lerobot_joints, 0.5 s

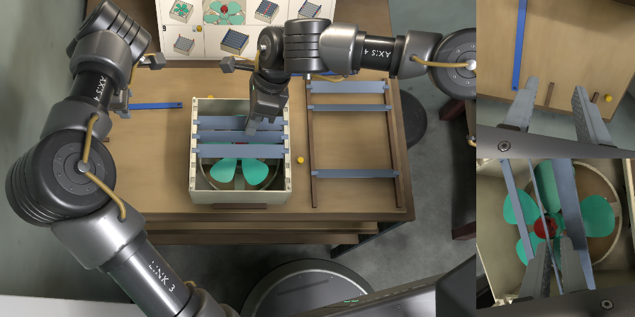R joints 111 -12 -116 65 -48 49 -70, 514 131 147, -28 32 -90, 90 -24 -36, 12. L joints 126 28 -139 77 -68 37 -152, 605 368 197, 0 0 -100, -97 24 0, 37. Torso joints 726. Base. Camera 168 260 1045, 30 -9 -95, -25 -97 1
{"right_j1.pos": 110.7, "right_j2.pos": -11.5, "right_j3.pos": -116.0, "right_j4.pos": 65.2, "right_j5.pos": -47.6, "right_j6.pos": 49.1, "right_j7.pos": -69.9, "right_grip.pos": 11, "left_j1.pos": 126.4, "left_j2.pos": 27.7, "left_j3.pos": -139.4, "left_j4.pos": 76.5, "left_j5.pos": -68.1, "left_j6.pos": 37.5, "left_j7.pos": -151.7, "left_grip.pos": 33, "t1.pos": 725.9, "forward.pos": 0.0, "left.pos": 0.0, "turn_left.pos": 0.0}

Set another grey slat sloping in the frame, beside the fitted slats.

{"right_j1.pos": 116.5, "right_j2.pos": -8.3, "right_j3.pos": -114.3, "right_j4.pos": 75.8, "right_j5.pos": -48.7, "right_j6.pos": 36.7, "right_j7.pos": -68.1, "right_grip.pos": 11, "left_j1.pos": 126.4, "left_j2.pos": 27.6, "left_j3.pos": -139.4, "left_j4.pos": 76.4, "left_j5.pos": -68.1, "left_j6.pos": 37.6, "left_j7.pos": -151.7, "left_grip.pos": 33, "t1.pos": 725.9, "forward.pos": 0.1, "left.pos": 0.0, "turn_left.pos": 0.0}
